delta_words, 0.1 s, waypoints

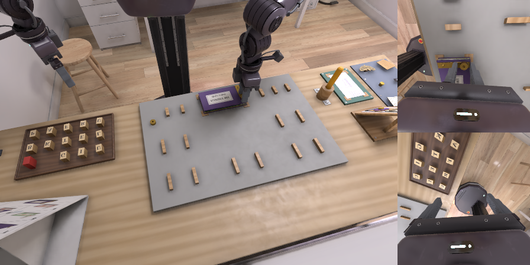R -422 446 509, 0 100 0, -67 0 74, 110. L 145 573 525, 0 100 0, 13 0 -99, 30. Base. Camera 629, -2 84 54, 100 2 0

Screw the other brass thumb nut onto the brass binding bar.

R right 0 tipaway 0 L left 36 up 13 near 11 ccw 16 B499500500
